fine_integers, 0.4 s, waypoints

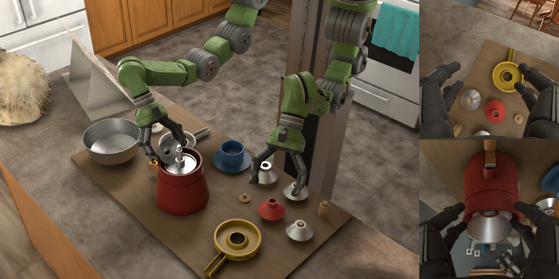R 624 -22 174, 1 57 -82, -100 2 0, 78, tips 19 -46 147, 18 48 146, -18 48 147, -18 -47 146. L 563 343 240, 59 25 -77, 38 -93 -1, 93, tips 18 55 147, 18 -54 147, -18 -54 147, -18 54 147. Base. Camera 1249 840 1057, -53 -57 -63, -72 69 -1
62367,-2229,17365,-18519,18916,5772,7842,1850,-4604,14674,1842,4838,14622,-1842,4764,14652,-1842,-4745,14648,56251,34338,24012,-27783,-5435,-10073,9260,1847,5452,14683,1842,-5409,14672,-1842,-5374,14707,-1842,5405,14667,0,0,0

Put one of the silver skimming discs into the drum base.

62367,-2237,17364,-18518,18913,5770,7174,1850,-4618,14665,1842,4046,14621,-1842,4117,14647,-1842,-4110,14644,56245,34316,24020,-27785,-5433,-10059,9319,1847,5477,14681,1842,-5442,14669,-1842,-5407,14704,-1842,5440,14664,4,5,2
